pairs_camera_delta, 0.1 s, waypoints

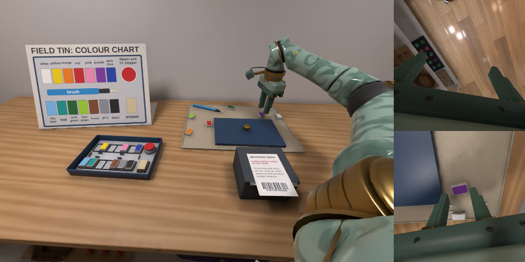R 273 -94 653, 0 78 62, -11 -62 78, 37. L -341 323 12, 2 80 60, -69 44 -57, 110. Base. Head -46 37. Camera 369, 0 -79 -61

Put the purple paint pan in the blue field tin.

R: position x=-1 y=+13 z=+11 rotation rx=+0.0 ry=+0.1 rz=+0.0 | L: position x=+0 y=+0 z=-1 | base forward=+0 left=+0 turn_left=+0.1 | head pan=+0.5 tilt=+0.0
